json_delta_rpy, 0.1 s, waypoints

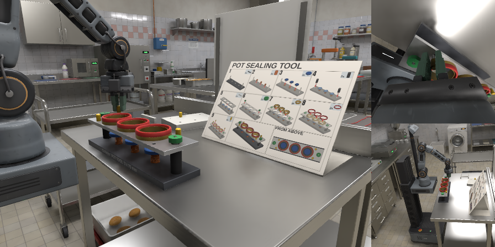R 368 34 124, -1 0 -100, 77 -64 -1, 13. Base. Camera 24 -754 273, 60 76 -24, 78 -62 -1

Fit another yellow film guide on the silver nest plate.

{"arm": {"position": {"x": 1.0, "y": 0.1, "z": -5.1}, "rotation": {"roll": 0.1, "pitch": -0.3, "yaw": 0.0}, "grip": 0.08}}
